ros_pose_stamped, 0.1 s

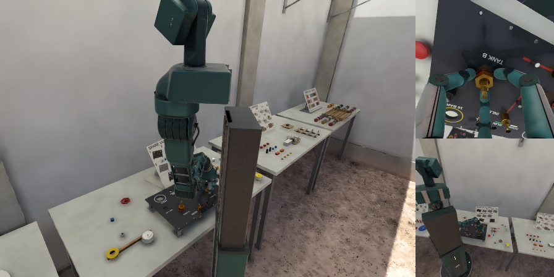R -37 -409 82, 0 1 -100, 79 62 1, 38, tips 0 -27 152, 24 14 152, -23 14 152. Base. Camera -4 644 899, -2 -91 -42, -100 0 4
pose: {position: {x: -0.0374, y: -0.4086, z: 0.0820}, orientation: {x: -0.437, y: -0.900, z: -0.004, w: 0.002}}
gripper: {position: 0.0382}
thumb: {thumb_x: 0.0000, thumb_y: -0.0275, thumb_z: 0.1523}
index: {index_x: 0.0240, index_y: 0.0139, index_z: 0.1523}
middle: {middle_x: -0.0234, middle_y: 0.0135, middle_z: 0.1520}
base: {forward: 0.0000, left: 0.0000, turn_left: 0.000}

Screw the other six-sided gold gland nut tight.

pose: {position: {x: -0.0383, y: -0.4094, z: 0.0819}, orientation: {x: -0.303, y: -0.953, z: 0.002, w: 0.000}}
gripper: {position: 0.0311}
thumb: {thumb_x: 0.0000, thumb_y: -0.0225, thumb_z: 0.1523}
index: {index_x: 0.0200, index_y: 0.0119, index_z: 0.1523}
middle: {middle_x: -0.0204, middle_y: 0.0115, middle_z: 0.1520}
base: {forward: 0.0001, left: 0.0000, turn_left: 0.000}
